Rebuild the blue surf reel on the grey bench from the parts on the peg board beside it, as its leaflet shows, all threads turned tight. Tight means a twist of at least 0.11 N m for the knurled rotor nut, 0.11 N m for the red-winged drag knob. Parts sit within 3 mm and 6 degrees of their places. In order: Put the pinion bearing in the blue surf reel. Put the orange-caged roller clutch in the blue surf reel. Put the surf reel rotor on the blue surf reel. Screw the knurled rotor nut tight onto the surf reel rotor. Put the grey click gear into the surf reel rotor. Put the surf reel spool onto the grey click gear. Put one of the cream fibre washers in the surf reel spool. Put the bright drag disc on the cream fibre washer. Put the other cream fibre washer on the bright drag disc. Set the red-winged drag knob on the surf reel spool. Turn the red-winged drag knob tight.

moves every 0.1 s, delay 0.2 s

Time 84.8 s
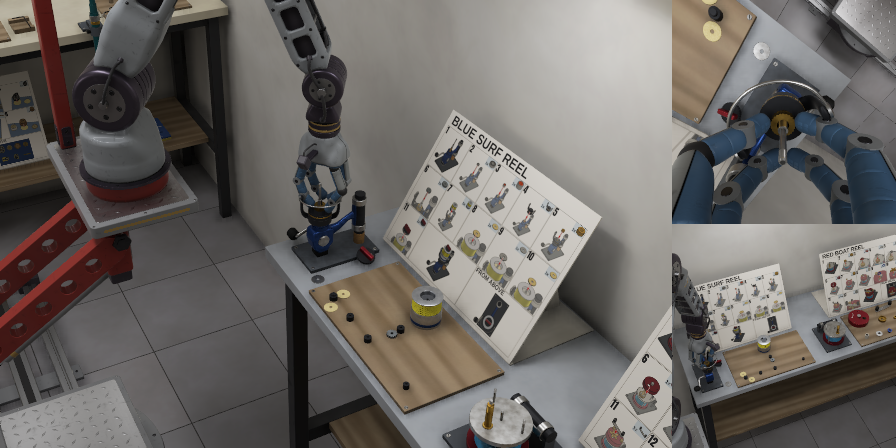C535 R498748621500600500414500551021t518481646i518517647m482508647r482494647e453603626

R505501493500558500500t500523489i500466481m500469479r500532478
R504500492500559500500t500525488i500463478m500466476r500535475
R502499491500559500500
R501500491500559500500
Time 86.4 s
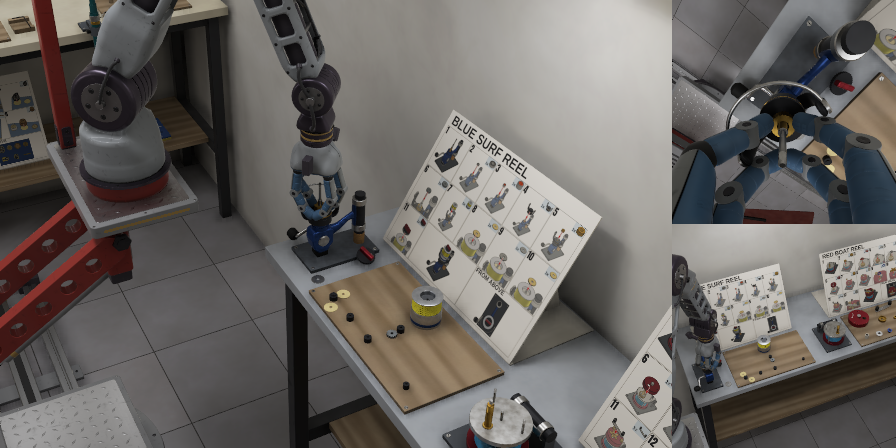C535 R494748614501600500584500445015t519484645i518515646m482506645r482496646e451602622

R495500507500559500500
R496500508500559501500
R498500509500559501500
R500500509500559500500
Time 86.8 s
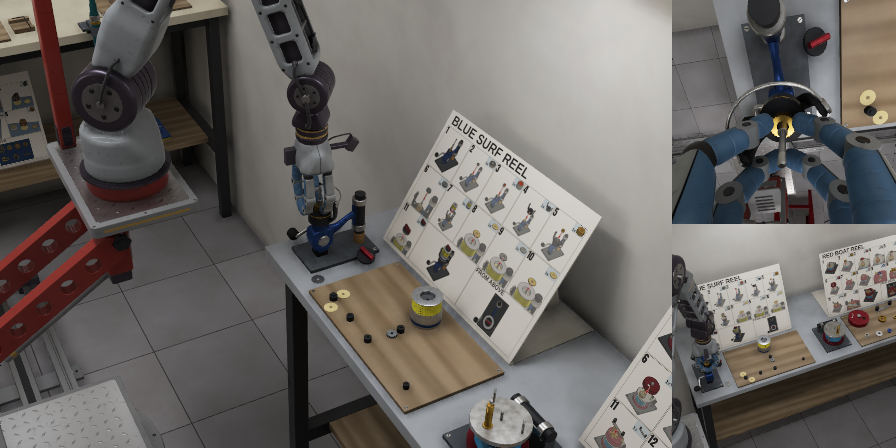C535 R492748616500600500517500401015t519484645i518515646m482506645r482496646e451601623

R502500508499559500500
R503500508500559500500
R505500507500559500500
R506500505500557500500
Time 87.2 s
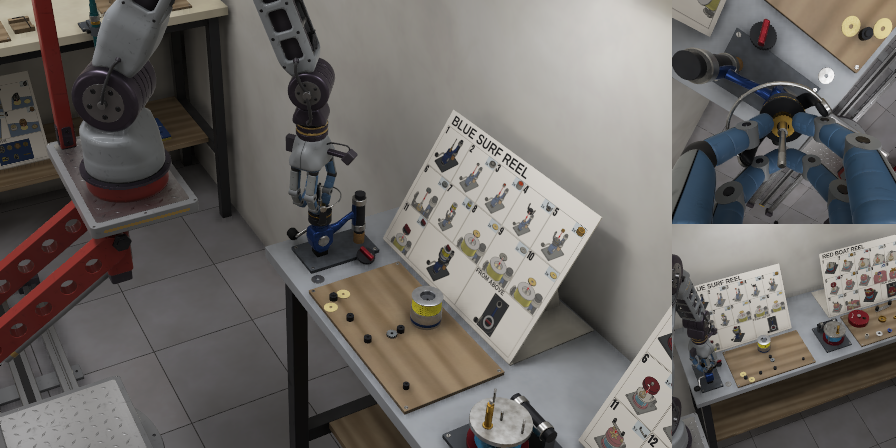C535 R493748619500600500439500421015t519484645i518515646m482506645r482496646e451601625

R506500504500546501500
R504500503500532500500
R502500502500516500500
R501500501500506500500
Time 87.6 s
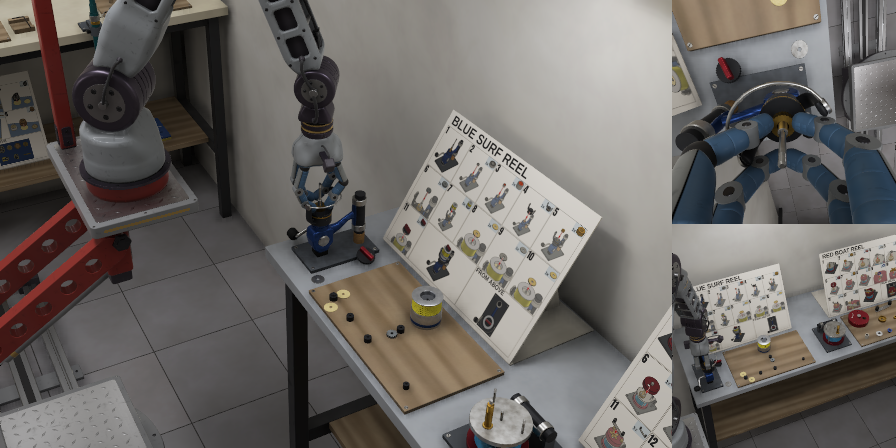C535 R495748621500600500402500480015t519484645i518515646m482506645r482496646e452602626

R500500501
hold
hold
R500499501t500512495i500480492m500482490r500519490
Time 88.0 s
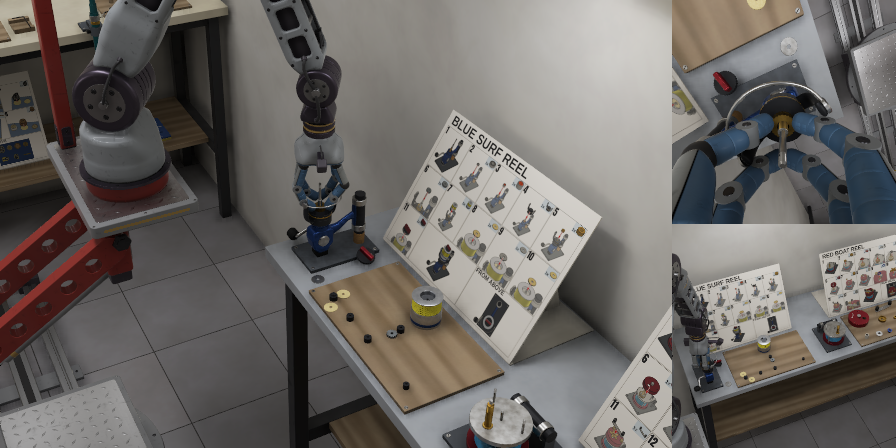C535 R496748621500600500401500490015t519484645i518515646m482506645r482496646e452602626

R500498501t500501500i500499500m500499500r500501500
R500497501500498500500t500499500i500501500m500501500r500499500
R500497501
Rt500500499i500500499m500500499r500500499
R500499500500499500500t500499499r500500499
